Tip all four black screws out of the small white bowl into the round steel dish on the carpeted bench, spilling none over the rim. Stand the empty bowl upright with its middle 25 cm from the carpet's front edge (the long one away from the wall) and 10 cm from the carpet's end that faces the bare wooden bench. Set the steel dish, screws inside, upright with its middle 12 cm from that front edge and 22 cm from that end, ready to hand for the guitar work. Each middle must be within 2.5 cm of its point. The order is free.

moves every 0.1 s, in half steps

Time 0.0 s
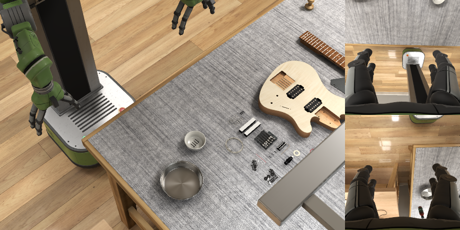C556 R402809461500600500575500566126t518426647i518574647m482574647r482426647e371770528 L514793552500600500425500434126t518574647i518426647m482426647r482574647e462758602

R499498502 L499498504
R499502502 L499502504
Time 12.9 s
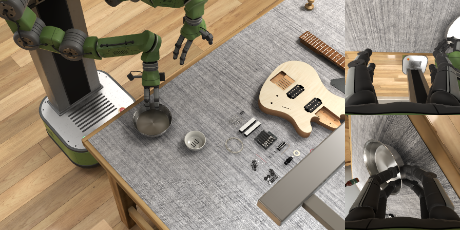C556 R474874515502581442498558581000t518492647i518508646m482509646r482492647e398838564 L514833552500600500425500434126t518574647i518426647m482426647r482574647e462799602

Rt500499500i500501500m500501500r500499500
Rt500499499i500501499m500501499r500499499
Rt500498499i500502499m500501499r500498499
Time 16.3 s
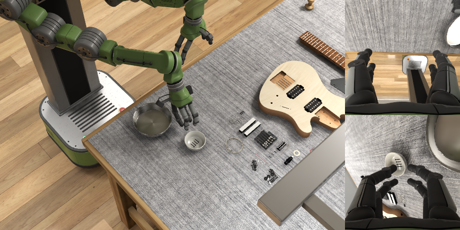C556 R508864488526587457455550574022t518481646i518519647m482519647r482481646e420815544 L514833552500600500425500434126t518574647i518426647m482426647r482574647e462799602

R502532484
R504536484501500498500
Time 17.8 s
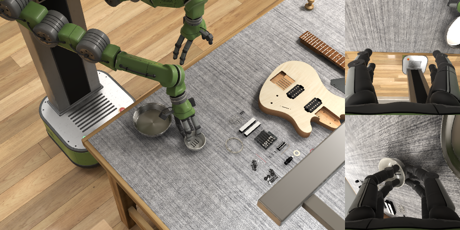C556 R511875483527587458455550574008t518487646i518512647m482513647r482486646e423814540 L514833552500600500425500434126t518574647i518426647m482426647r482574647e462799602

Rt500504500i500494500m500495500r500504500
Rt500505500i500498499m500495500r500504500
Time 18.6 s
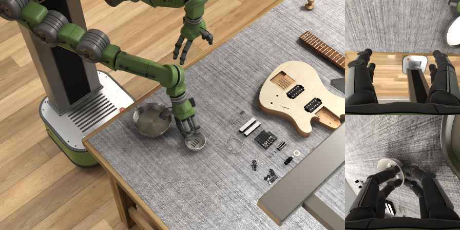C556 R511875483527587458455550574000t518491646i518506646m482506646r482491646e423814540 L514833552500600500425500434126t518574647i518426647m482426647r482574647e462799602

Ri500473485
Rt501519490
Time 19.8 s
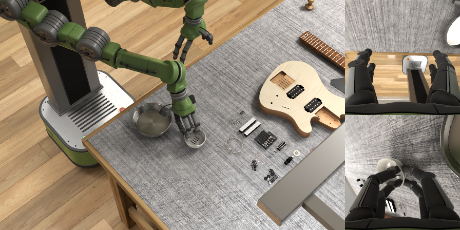C556 R510869483524587456451550571000t517492646i518506646m482506646r482491645e423811541 L514833552500600500425500434126t518574647i518426647m482426647r482574647e462799602

R475448503490486522500
R473454503490488520500
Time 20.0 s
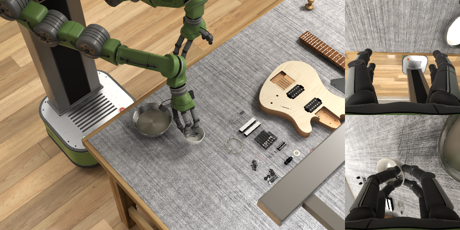C556 R508863483519587454443548567000t517492646i518506646m482506646r482491645e424808542 L514833552500600500425500434126t518574647i518426647m482426647r482574647e462799602

R478476502496494511500
R489490502499498504500
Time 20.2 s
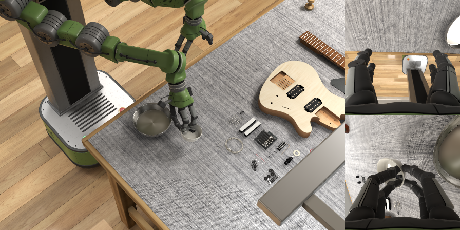C556 R506860483517587453439547564000t517492646i518506646m482506646r482491645e423808542 L514833552500600500425500434126t518574647i518426647m482426647r482574647e462799602

hold
hold
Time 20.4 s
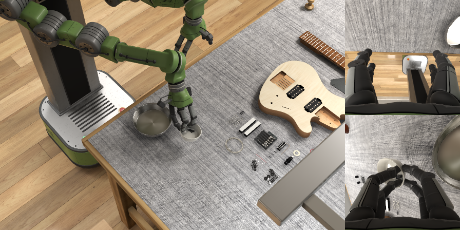C556 R505861483516587453438546564000t517492646i518506646m482506646r482491645e423808542 L514833552500600500425500434126t518574647i518426647m482426647r482574647e462799602

R472496507494494511500
R443494515488486521500
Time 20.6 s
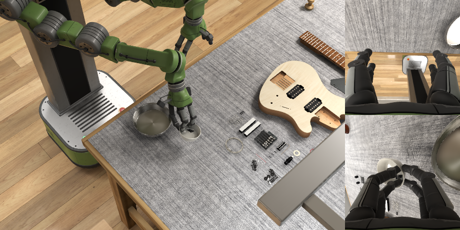C556 R503860484514586452436545562000t517491646i518506646m482506645r482491645e422809543 L514833552500600500425500434126t518574647i518426647m482426647r482574647e462799602

R426494521486482527500
R417492522485482529500
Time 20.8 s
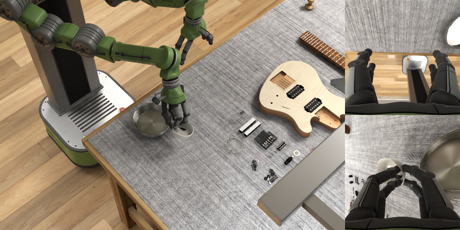C556 R496860486510585448427542555000t517491646i518506646m482506646r482491645e417813546 L514833552500600500425500434126t518574647i518426647m482426647r482574647e462799602

R411492522485484529500
R410492524483484528500
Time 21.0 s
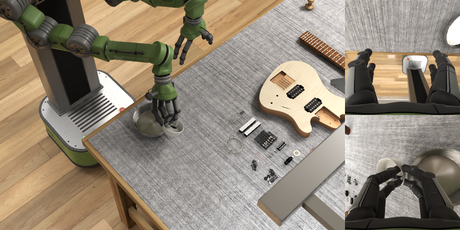C556 R486859488505582444420537547000t517491646i518506646m482506646r482491645e411817550 L514833552500600500425500434126t518574647i518426647m482426647r482574647e462798602

R412494524482484530500i499474485m499475485r499526485
R416498524482484530500
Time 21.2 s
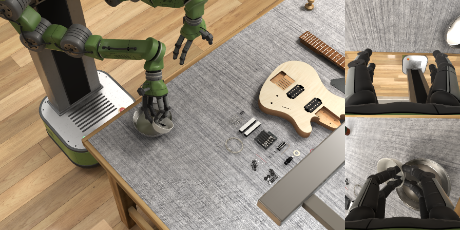C556 R477858491500579438414531539000t517491646i518506646m482506645r482491645e404821554 L514833552500600500425500434126t518574647i518426647m482426647r482574647e462799602

R425502523482484530500
R433504520482484530500i499474485m499475485r499526484
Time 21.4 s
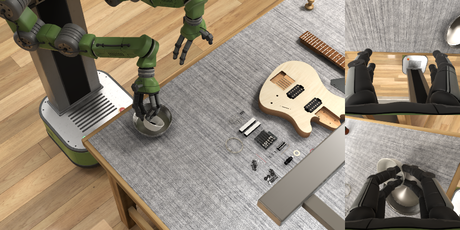C556 R468858493497574433408524532000t517491646i518506646m482506645r482491645e397824557 L514833552500600500425500434126t518574647i518426647m482426647r482574647e462799602

R447504516481484529500i499474485m499475485r499527484
R463504514479484528500i499474485m499475485r499526484
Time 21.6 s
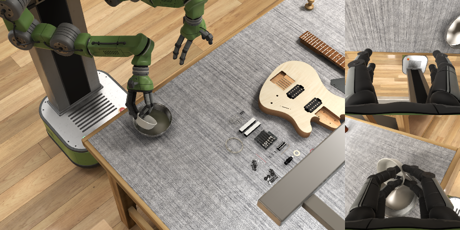C556 R462859495494569428404516524000t517491646i518506646m482506645r482491645e393826560 L514833552500600500425500434126t518574647i518426647m482426647r482574647e462799602

R479504509479484526500t502519490i499474486m499475486r499526485
R493502506479484526500i499474486m499475486r499526485
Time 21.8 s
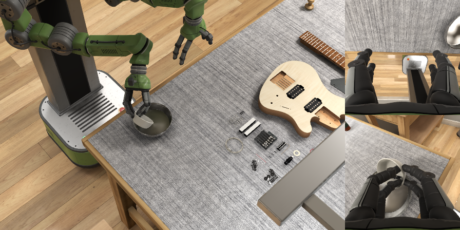C556 R460859495492562422402508517000t517492646i518506646m482506646r482491645e390827562 L514833552500600500425500434126t518574647i518426647m482426647r482574647e462799602

R502500505479486526500i499474485m499475485r499526485
R507500505480486525500i499474485m499475485r499526485
